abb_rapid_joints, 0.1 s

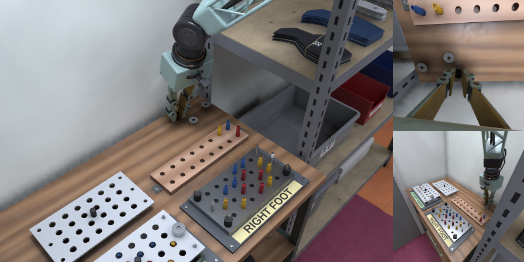R joints -28 66 67 -12 34 35, 990 466 883, 26 1 -97, -3 100 0, 19. Torso joints 238. Base. Camera 153 950 1688, 61 -41 -68, -54 -84 1
MoveAbsJ [-28.0,65.6,67.0,-11.7,34.3,35.4], vmax, fine, tool0;
g_MoveTo 18.7;
Set_torso [238.5];
Set_base [0.0,0.0,0.0];

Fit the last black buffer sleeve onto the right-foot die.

MoveAbsJ [-28.0,65.3,67.2,-11.7,34.4,35.4], vmax, fine, tool0;
g_MoveTo 15.1;
Set_base [-0.1,0.0,0.0];
